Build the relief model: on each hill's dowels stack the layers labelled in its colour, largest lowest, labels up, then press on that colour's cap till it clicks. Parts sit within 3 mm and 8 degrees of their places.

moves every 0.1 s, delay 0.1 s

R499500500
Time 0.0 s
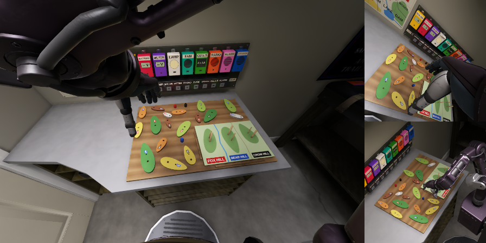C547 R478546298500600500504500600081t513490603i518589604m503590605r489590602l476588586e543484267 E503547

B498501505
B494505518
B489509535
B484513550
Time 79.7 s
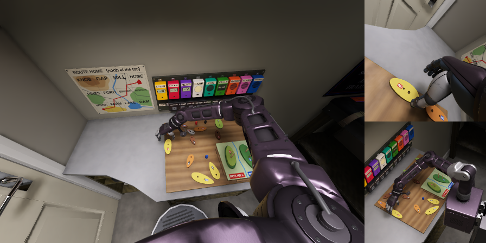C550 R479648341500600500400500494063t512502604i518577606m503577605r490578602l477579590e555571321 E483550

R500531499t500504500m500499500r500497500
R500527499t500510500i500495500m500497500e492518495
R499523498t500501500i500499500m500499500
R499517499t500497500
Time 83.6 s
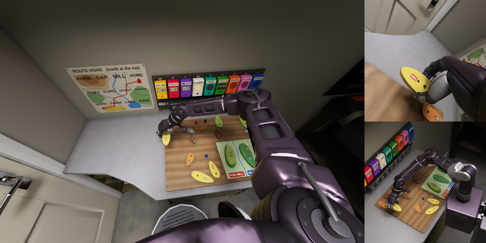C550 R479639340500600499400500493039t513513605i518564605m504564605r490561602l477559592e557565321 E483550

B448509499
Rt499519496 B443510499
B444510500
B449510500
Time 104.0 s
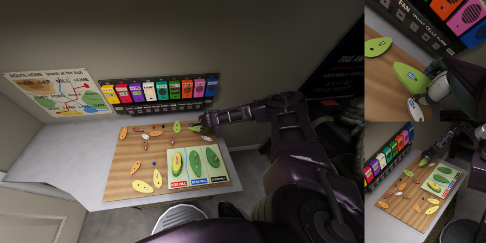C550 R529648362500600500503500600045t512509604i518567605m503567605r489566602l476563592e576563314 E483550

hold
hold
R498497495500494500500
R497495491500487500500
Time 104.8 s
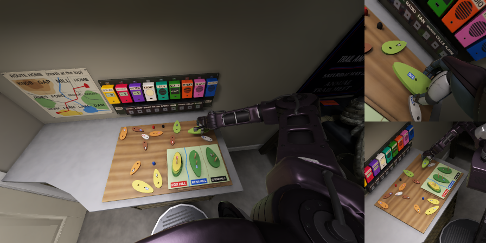C550 R527645357500600500476500597045t512509604i518567605m503567605r489566602l476563592e581562311 E483550

R495493483500479501500
R495493483500479500500e512496491
R495493482500479500500e512495491
R495493482500480500500e511497491
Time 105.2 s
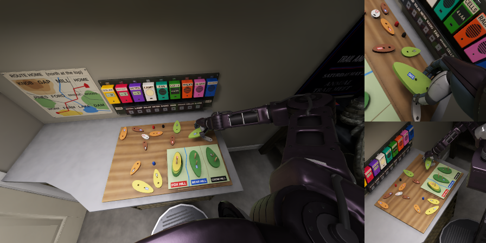C550 R525643351500600500449500586045t512509604i518567605m503567605r489566602l476563592e586559307 E483550

R495493481500479500500e509498492
R495493481500479500500e509498492
R495495480500479500500e508497493
R495496480500479500500e505498495
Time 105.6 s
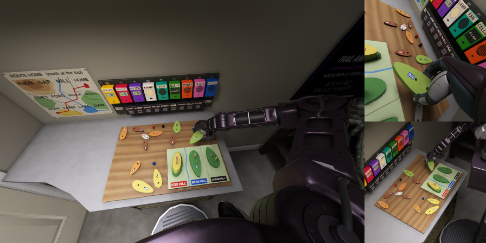C550 R524640343500600500426500568045t512509604i518567605m503567605r489566602l476563592e590558304 E483550

R495497479500479500500e504498496
R495499479500479500500e502498498
R495500478500479500500e501498499
R494500478500479500500e501499499
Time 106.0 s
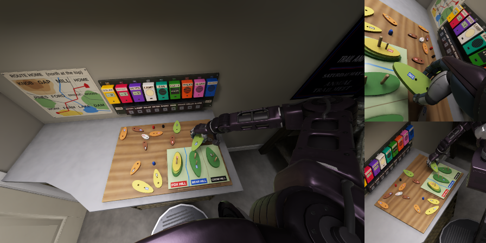C550 R522639335500600500410500544045t512509604i518567605m503567605r489566602l476563592e592558302 E483550

R494499477500479500500e503502497
R494499476500478500500e503503497
R495500475500478500500
R495500475500479499500
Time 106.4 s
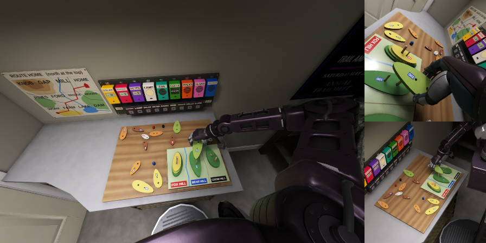C550 R520639326500600500401500516045t512509604i518567605m503567605r489566602l476563592e593558302 E483550

R495500475500479500500
R495501476500481500500
R496503484500487500500
R497504491500493500500
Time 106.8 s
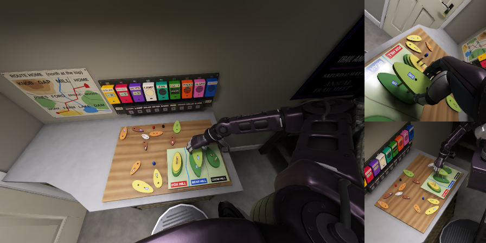C550 R519640317500600500401500489045t512509604i518567605m503567605r489566602l476563592e593559302 E483550

R499505496
R499505498500499500500
R499503499
hold
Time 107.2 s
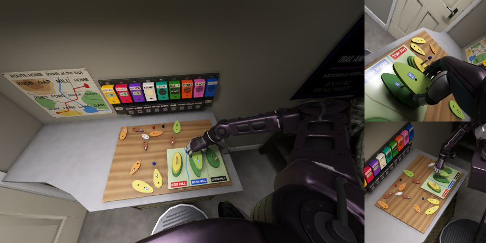C550 R518642316500600500401500485045t512509604i518567605m503567605r489566602l476563592e592560302 E483550

hold
R500501498500500499500
R500503497
R499505497
R499507498
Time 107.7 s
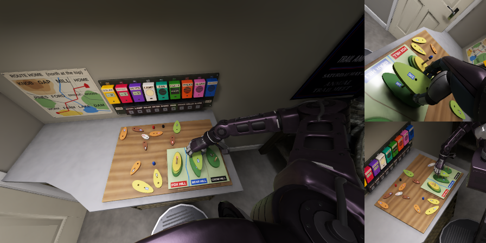C550 R519642315500600500401500485045t512509604i518567605m503567605r489566602l476563592e592561303 E483550

R499508499501500500500
R499509499
R499510499
R499509499t502519497r501498500
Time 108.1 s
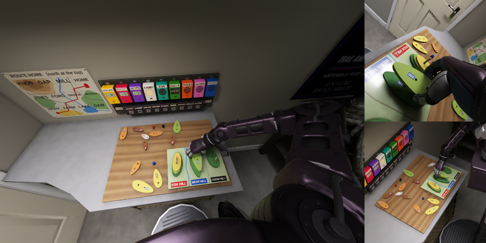C550 R519646315500600501401500485045t512509604i518567605m503567605r489566602l476563592e591562303 E483550

R499506499
hold
hold
hold
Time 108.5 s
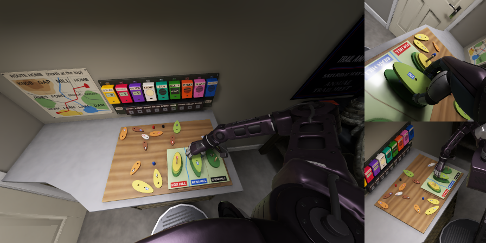C550 R519648315500600501401500485045t513509604i518567605m503567605r490566602l476563592e590564304 E483550

R500505499
R500511499
R499514499
R499514499
R499514499
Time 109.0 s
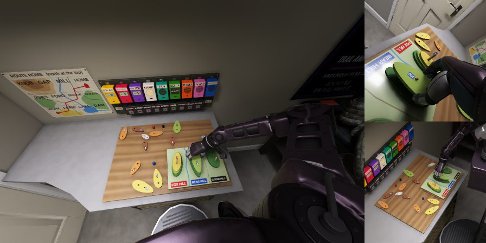C550 R519652315500600501401500484045t513510604i518567605m503568605r490567602l476563592e589566304 E483550

R500514499e494505504
R499511499e494504504
R499507499e498503501
hold
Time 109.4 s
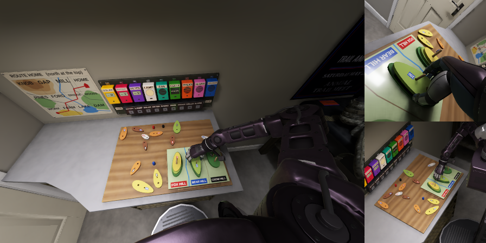C550 R519657315500600500401500484045t513510604i518567605m503568605r490567602l476563592e587568306 E483550

hold
hold
R499500499t500510499i500495499m500497499r500499500
R499501499t501500500i500499500m500499500r500499500
Rt500498500i500502500m500502500r500502500l500502500
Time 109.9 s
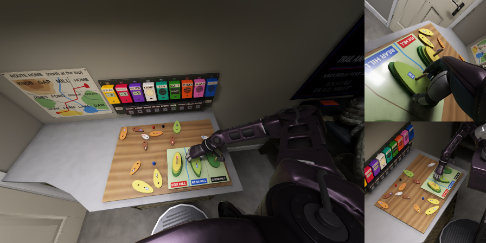C550 R519658315500600501401500484046t513509604i518567605m503568605r490567602l476563592e586569306 E483550

Rt500496500i500504500m500504500r500505500l500505500
Rt500493500i500509500m500509500r500510500l500512500
R500497499t500494500i500507500m500507500l500512499
R500486499t500497500
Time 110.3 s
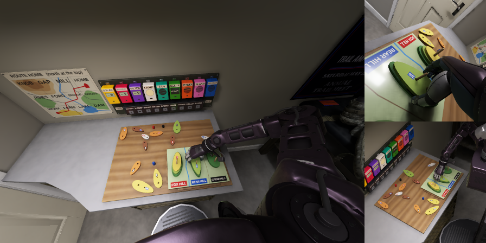C550 R519659315500600501401500484059t513503604i518574605m503574605r490574602l476573592e586569306 E483550

R499472499t499500500r500501500
R499458499
R499450499
R499446499t500501500
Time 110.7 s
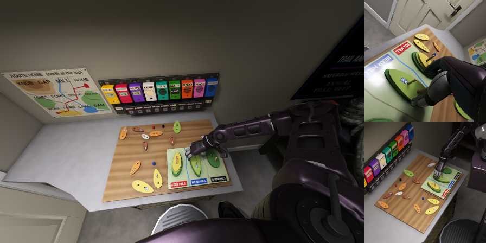C550 R519646315500600501401500485062t512502604i518576605m503576605r490576602l476576591e590564304 E483550

R499445499e515476487
R499446499499500500500
R498447500
R499453499
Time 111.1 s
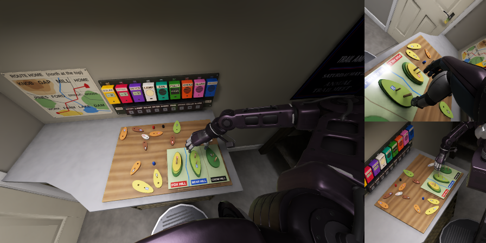C550 R519625315500600501401500485061t513503604i518576605m503576605r490576602l476576591e596554299 E483550

R499461499
R499473499
R499482499
R499491500
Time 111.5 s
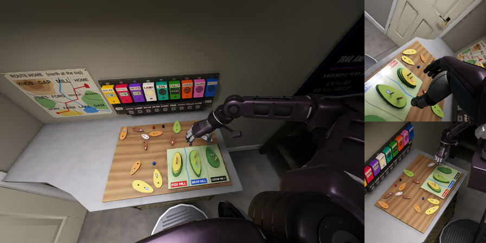C550 R519610315500600500401500485061t513503604i518576605m503576605r490576602l476576591e599550295 E483550

hold
hold
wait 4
R498501500
hold
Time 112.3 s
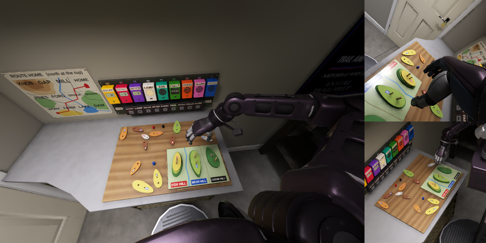C550 R519609315500600500401500485061t513503604i518576605m503576605r490576602l476576591e599550295 E483550

hold
hold
R499500499
R499504499e501503499
R499510499e500509499
